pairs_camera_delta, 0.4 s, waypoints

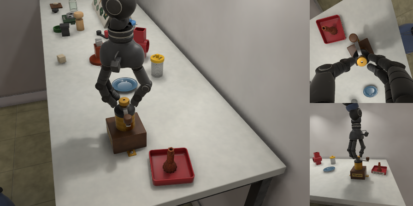R -83 -13 792, -2 80 60, -99 -11 13, 34, tips 0 -28 176, 15 28 178, -15 28 178. Base. Camera 618, 2 -80 -59

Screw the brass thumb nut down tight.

position x=-2 y=-1 z=+1 rotation rx=+0.7 ry=-36.9 rz=-27.6 grip=+1 thumb thumb_x=+0 thumb_y=+0 thumb_z=+0 index index_x=+0 index_y=+0 index_z=+0 middle middle_x=+0 middle_y=+0 middle_z=+0 | base forward=+0 left=+0 turn_left=+0.0
